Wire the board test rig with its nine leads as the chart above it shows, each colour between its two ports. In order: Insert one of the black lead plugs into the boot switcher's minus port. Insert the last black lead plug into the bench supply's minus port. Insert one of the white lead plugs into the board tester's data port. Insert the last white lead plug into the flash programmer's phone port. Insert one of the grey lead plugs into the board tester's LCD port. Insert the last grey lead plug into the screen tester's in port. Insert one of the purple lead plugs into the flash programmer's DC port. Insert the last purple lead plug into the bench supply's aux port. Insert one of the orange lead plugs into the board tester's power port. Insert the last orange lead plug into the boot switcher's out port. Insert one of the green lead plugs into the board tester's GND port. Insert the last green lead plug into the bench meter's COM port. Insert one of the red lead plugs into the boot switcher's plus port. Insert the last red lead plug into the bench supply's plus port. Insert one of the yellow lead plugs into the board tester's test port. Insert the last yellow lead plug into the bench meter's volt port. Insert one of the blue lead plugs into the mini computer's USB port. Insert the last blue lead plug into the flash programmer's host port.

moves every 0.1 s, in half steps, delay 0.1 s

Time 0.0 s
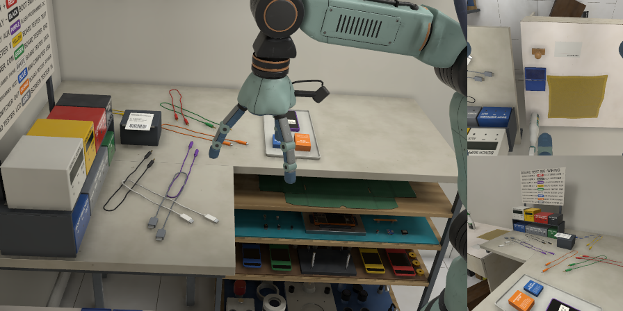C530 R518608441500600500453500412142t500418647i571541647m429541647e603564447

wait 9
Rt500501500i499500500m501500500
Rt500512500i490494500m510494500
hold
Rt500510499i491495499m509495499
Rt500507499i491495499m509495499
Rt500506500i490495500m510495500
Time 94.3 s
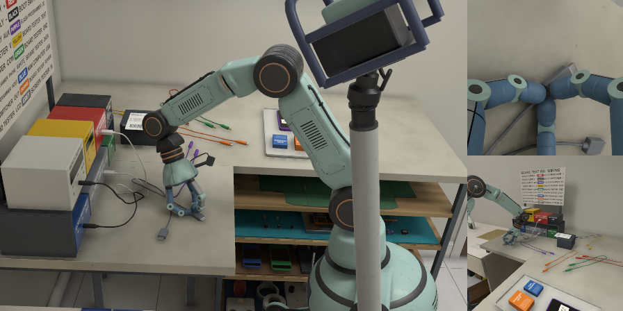C530 R487703522538585464472474408006t500493633i514507633m492507633e533601524

Rt500503497i493497496m504495496
Rm505495496
Ri494497498
Rt500504498i495498499
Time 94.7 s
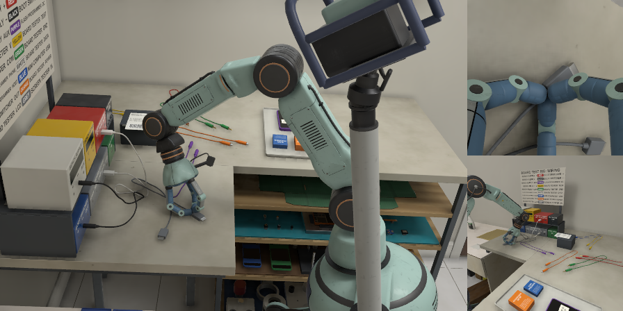C530 R487703522538585464472474408003t500493632i510505630m492507633e533601524

Ri495497499m506494496
Rt500503498i497498500m505495497
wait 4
R504506498
R504500498
R504490498
R501478497t500504497i497499499m505495496
R500468500t500505497i497499498m506494495
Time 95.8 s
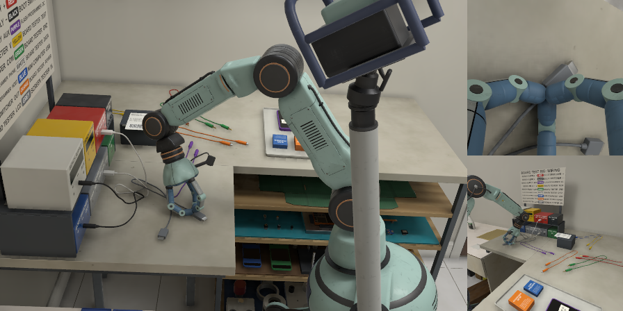C530 R488701522539585464471474408002t500492633i508504630m492507633e534600524

R500464500
R500462500
R500466500
R500480500
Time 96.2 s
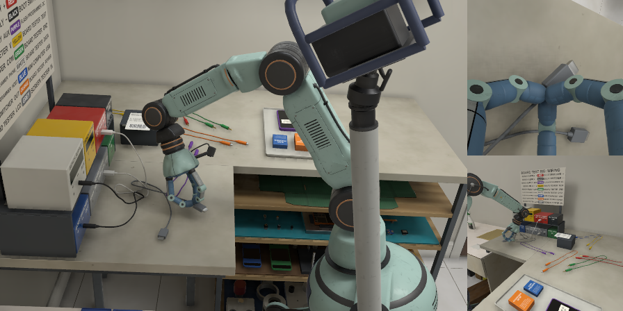C530 R488693522539585464472474408001t500493633i507504630m492507633e537598523

R500494500
hold
hold
R499480503502506504500
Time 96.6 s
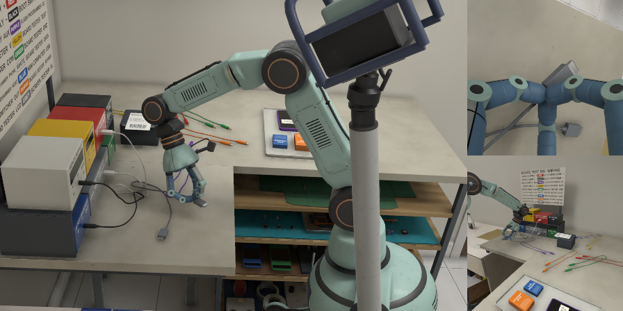C530 R488692522539585464472474408001t500493633i507504630m492507633e537598523

R496464506506516508500
R486472525510534511500
R470490542511550513500
R462500553512562510500
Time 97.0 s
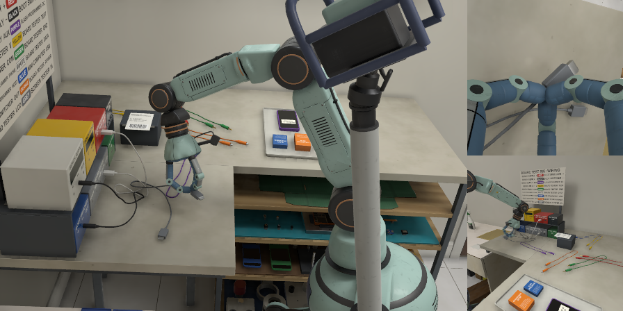C530 R483686527523590462451477416001t500493633i507504630m492507633e543594523

R461504555511568508500t500506496i497498498m507493494
R462506553508570507500t500507496i495497497m508493493
R465508551506572508500t500508495i494497496m509492492
R464508549504574507500t500509494i493496495m511491491
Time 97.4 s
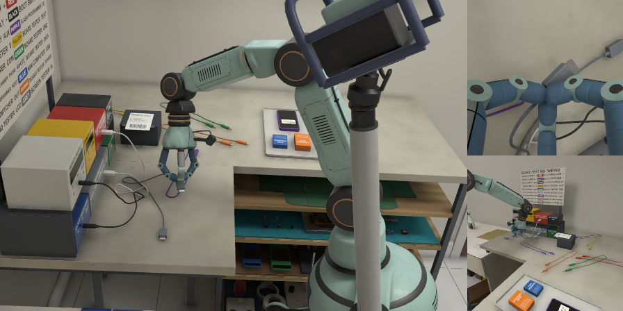C530 R474688539498593462416478451001t500493633i507504630m493507633e546593525

R464506549499574507500t500510493i492495493m512490489
R466506548496572506500i491494493m513490489
R465508547496572506500
R463508547494572505500m512489489
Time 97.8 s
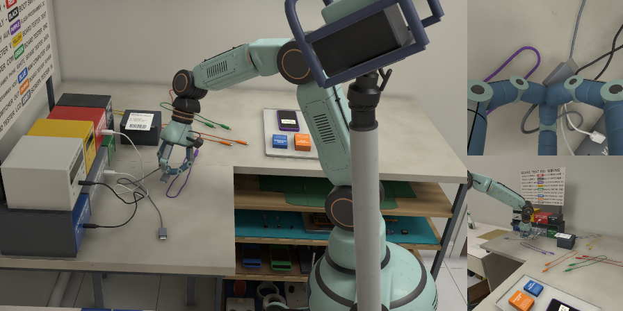C530 R466689550474591469404474503000t500493633i507504630m493508633e547593527

R464508549492572506500
R463508552490570507500
R460508549487570509500
R449508546486570512500
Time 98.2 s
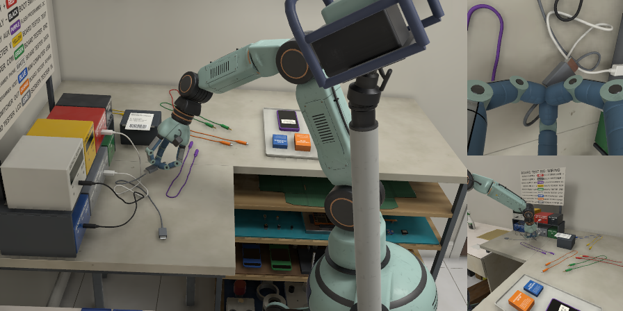C530 R457691561456588480421473554000t500493633i507504630m493507633e546594529

R440510541484568513500
R433516522483556511500
R433522504485544510500
R445522496490526507500
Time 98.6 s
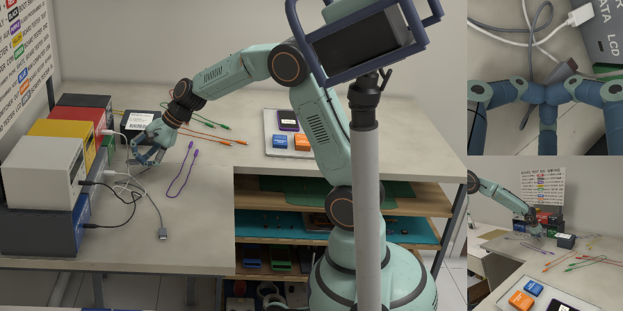C530 R443694567443582492454477586000t500493633i507504630m494507633e540598531

R459520498
R477512498499502503500t500509494i493495494m511490490
Rt500508495i494496496m509491492
hold
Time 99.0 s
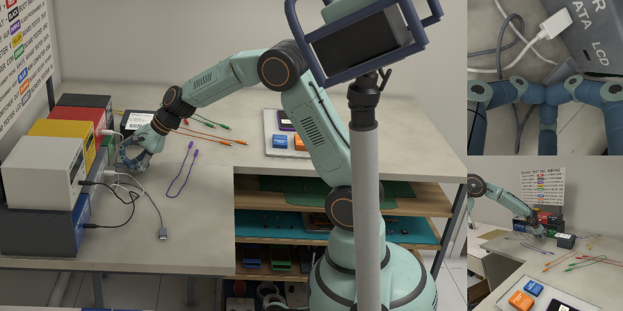C530 R437697567442581493459478588000t500493633i507504630m494507634e537600532

hold
R496500500498508496500
R489498501497516495500
R487498500499518494500
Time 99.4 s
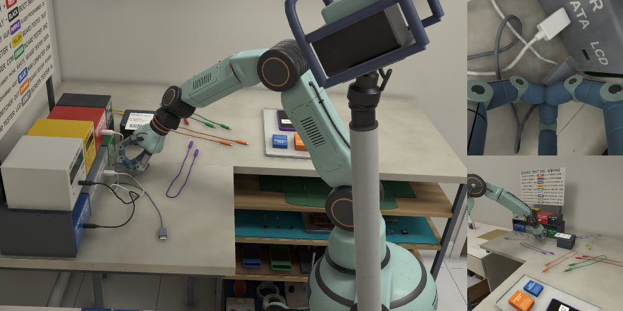C530 R436697567443582495463480591000t500493633i507504631m494507634e536601532

R487500500497516495500
R491500500498510496500
hold
hold
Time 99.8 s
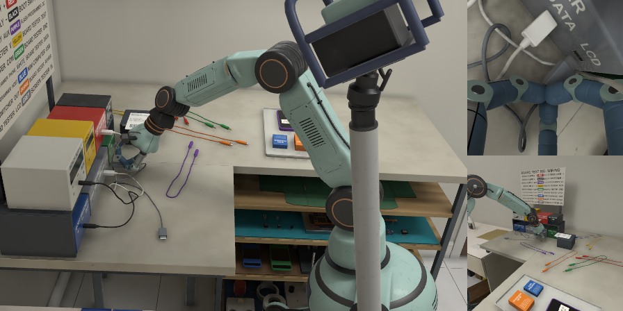C530 R434697567445583499470481594000t500493633i507504631m494507634e535601531

hold
R495500498499504498500i493496495m510491491
R489498496499506498500t500509494
R490500498499504498500
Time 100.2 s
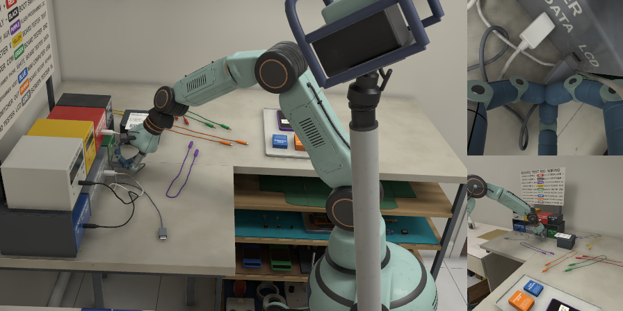C530 R433696567445584500472482594000t500493633i507504631m494507634e534601531

R495504503
R496504504
R496504502
R496502500
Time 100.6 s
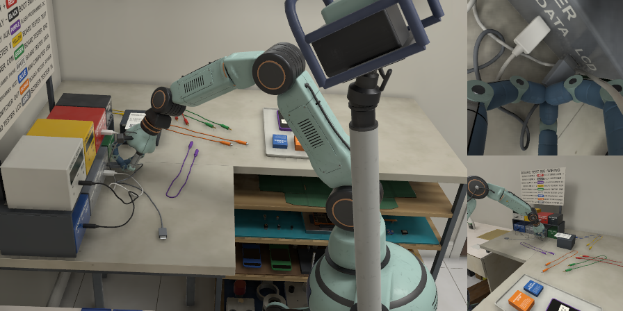C530 R432697567446584500473482595000t500494633i507504631m494508634e534602531

R494502501t500510493i491495493m512489489
R491500500t500511492i490494492m513488487
R490498498t500512491i489493491m514488486
hold
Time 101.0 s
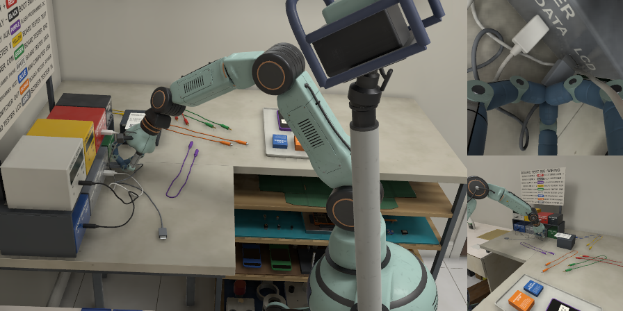C530 R432697568446584500473482595000t500494633i507504631m493508634e533603532

hold
hold
R496502497
R504502498
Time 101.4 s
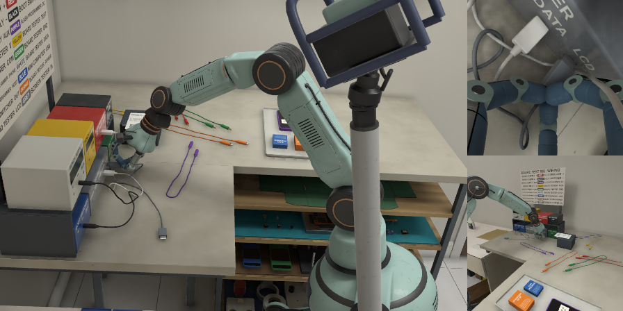C530 R432697567446584500473482595000t500494633i507504631m494508634e534602531

R510502497
R513500500t500510492i491494492m512489488
Rt500509494i493495494m510490490
hold
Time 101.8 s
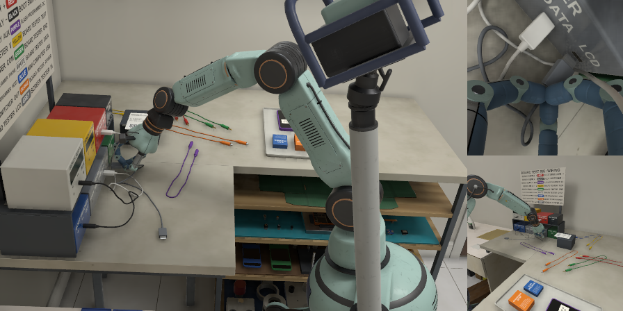C530 R434697567446584500473482595000t500494633i507504631m494508634e535601531

R502502499
hold
R500500500
hold
R497498499496506502500
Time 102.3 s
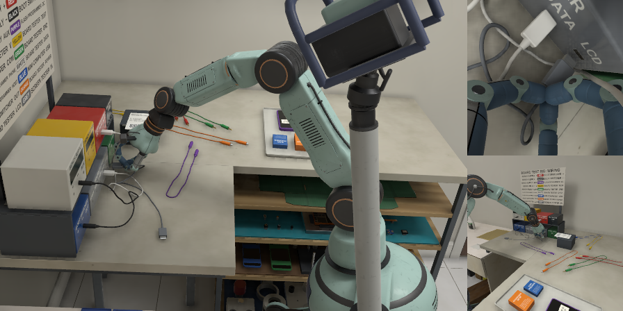C530 R434697567446584500473482595000t500494633i507504631m494508634e535601531

R492494497494512505500
R492494497494512505500
R494500501
R495504503
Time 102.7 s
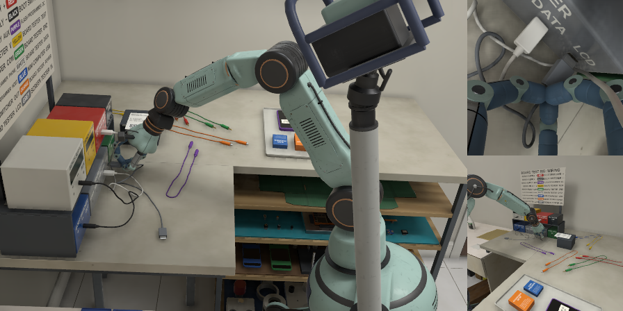C530 R433696567444583501480485597000t500494633i507504631m494508634e535601531

R496504502
R496502502
hold
R494500501i492495494m511490490
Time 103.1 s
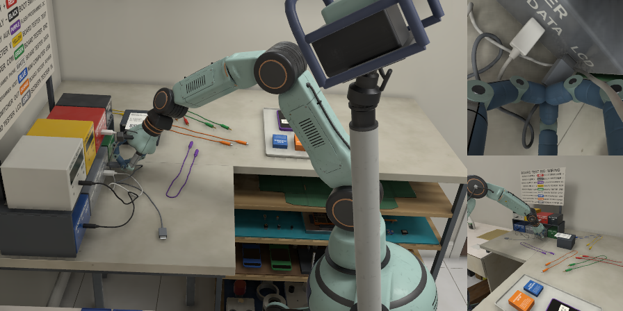C530 R432697567443582501480485597000t500494633i507504631m494508634e534602531

R493498499t500510492i491494492m512489488
R493498499t500511492i489494492m513488487
Rt500512491i489493491m514488486
hold
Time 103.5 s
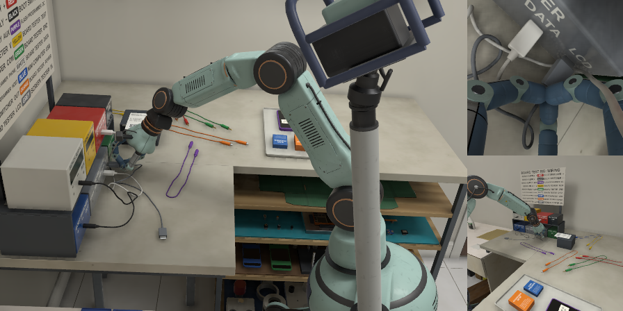C530 R432696567444583501480485597000t500494633i507504631m494508634e534602531

hold
R488500499t500514489i486492488m517486483
R482500500t500519483i480488479m523483473
R478500500t500520482i479487478m524482472
R476500501
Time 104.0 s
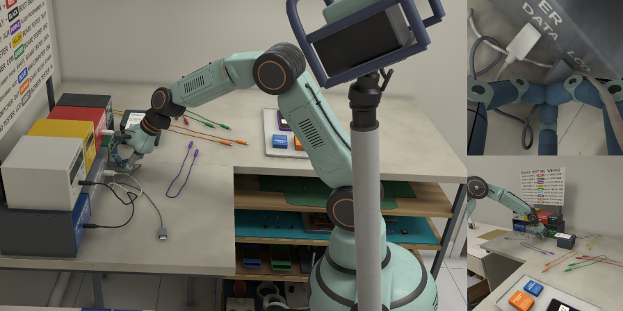C530 R430696567444583500480486597000t500494633i506504631m494508634e533603531

R480502501
hold
R481504503
hold
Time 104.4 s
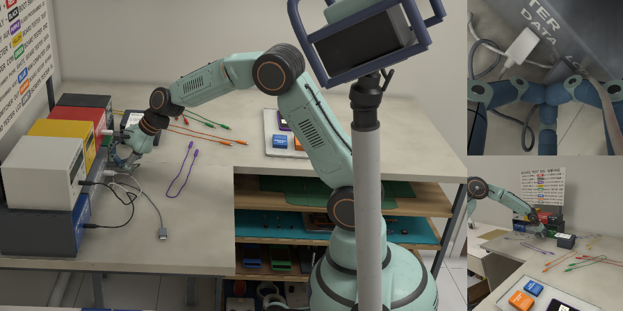C530 R430696567444583501480486597000t500493633i506504631m494507634e533603531

R484504504m524483472
R492504502t500513488i485491485m518486480
R499504503t500500496i498498496m503495493
R502504504t500490499i508504501m492501498
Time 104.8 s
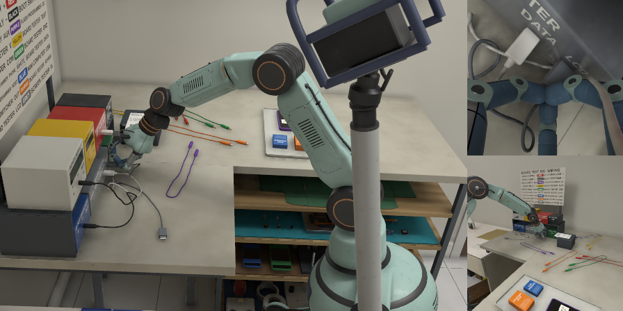C530 R430696567443582501480485597000t500492632i507503630m494507633e533602531

Rt500489501i509506503m490503500
R504500500t500489502m490504502
R511498499t500496501i505504503m495502502
R527498500i504502501
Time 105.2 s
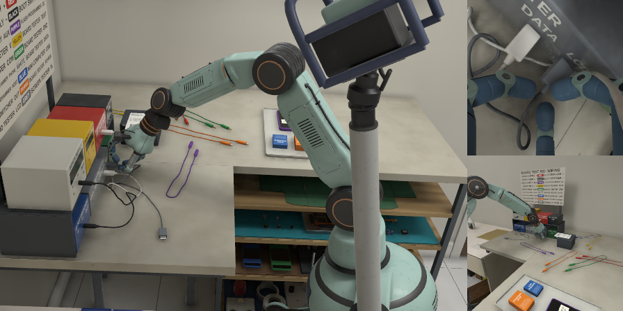C530 R431696567443582501480485597020t500481633i515509632m484509633e534602531

R547496501501496497500
R572492502505482493500t500501500i501500500
R592490501509464487500i499500500
R602492498512448483500
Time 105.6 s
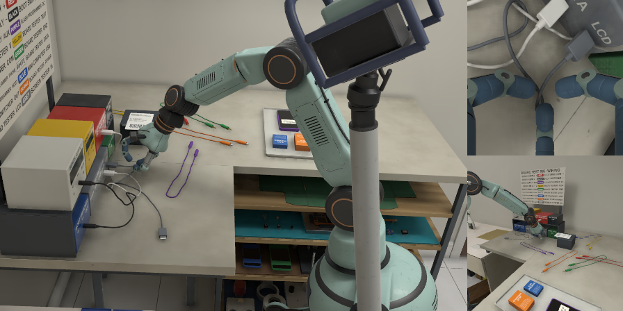C530 R446695567448585496466483592021t500482633i516509633m484509633e542596529

R596494490513436480500
R570490465511432481500
R541486439508430485500
R521484425504430487500
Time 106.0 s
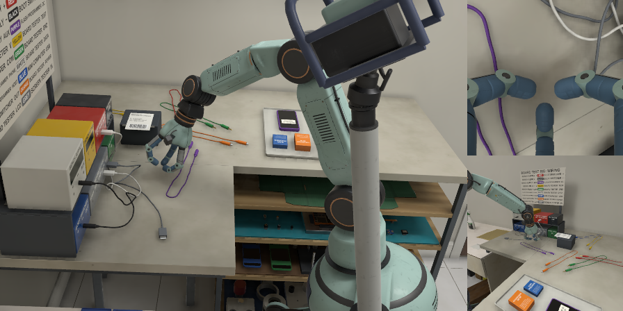C530 R463693559463591482424482563020t500482633i515509633m484509633e548593527

R511482419502428490500
R505482417499428494500
R504482420496430496500
R507482416493428499500
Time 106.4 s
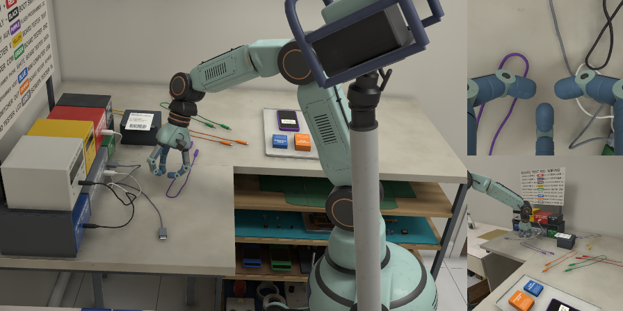C530 R465689541482593467402486515020t500482633i515509633m484509633e546593525

R506482414488428504500
R507482411485432505500
R506482410483434506500
R505490417484444508500
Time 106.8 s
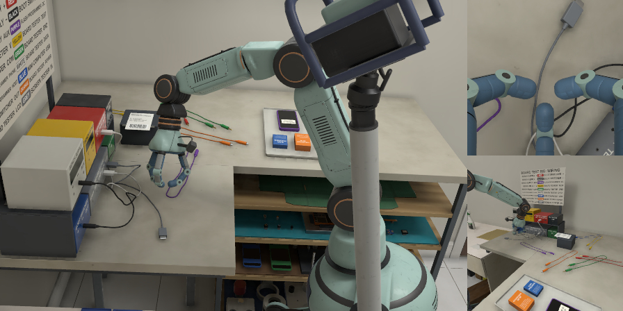C530 R467685522499589454408481466020t500482633i515509633m484509633e543594523

R505502430486456507500
R504518458489474505500
R501530484493486504500
R500522500
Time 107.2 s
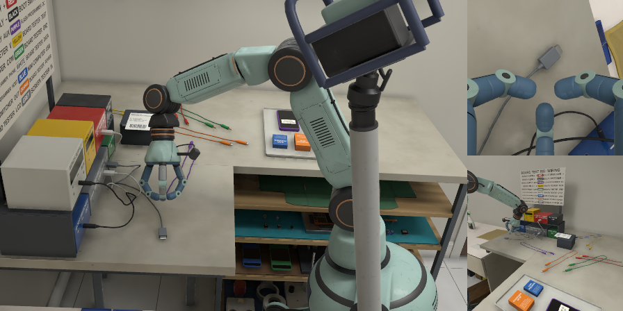C530 R468688511507585448419474448020t500482633i515509633m484509633e539596522

hold
R500500500
hold
R501502497
R502518486500496500500
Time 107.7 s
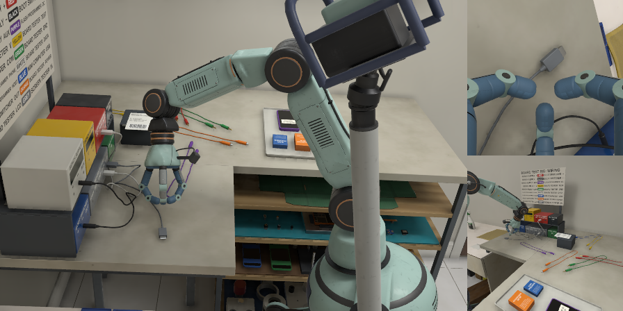C530 R468689512507585448419474448020t500482633i515509633m484509633e539597522

R501536475500492500500
R501544470500492500500
R502544472500492500500
R502538481
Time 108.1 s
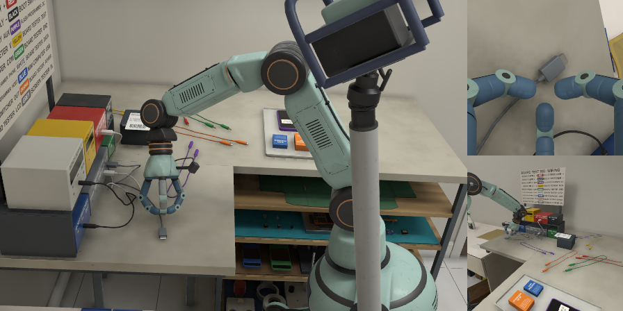C530 R469697506510585448422474443020t500482633i515509633m484509633e535599521

R502530490
R502526495
R501522497500500500500
R499516498
